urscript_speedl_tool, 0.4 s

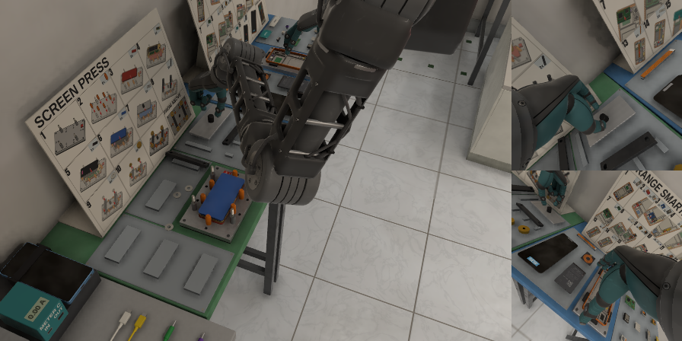R 160 710 1111, 0 100 0, -98 0 21, 96, tips 15 -12 123, 21 106 124, 4 106 125, -13 107 122. L -101 748 906, 0 100 0, 84 -1 -55, 16, tips 15 -25 125, 15 -68 126, 7 -43 74, -10 -40 67. Base. Camera 801, 1 73 68, 100 -2 0

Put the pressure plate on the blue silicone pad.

speedl(in_tool([0.000, 0.000, 0.000, 0.00, 0.00, 0.00]), a=5) # right
rq_move(0) # right
set_thumb([0.000, 0.000, 0.000]) # right
set_index([0.000, 0.000, 0.000]) # right
set_middle([0.000, 0.000, 0.000]) # right
set_ring([0.000, 0.000, 0.000]) # right
speedl(in_tool([-0.001, -0.001, 0.044, 0.00, 0.00, 0.00]), a=5) # left
rq_move(214) # left
set_thumb([0.000, 0.000, 0.000]) # left
set_index([0.000, 0.000, 0.000]) # left
set_middle([0.000, 0.000, 0.000]) # left
set_ring([0.000, 0.000, 0.000]) # left
set_base([0.000, 0.000, 0.000])
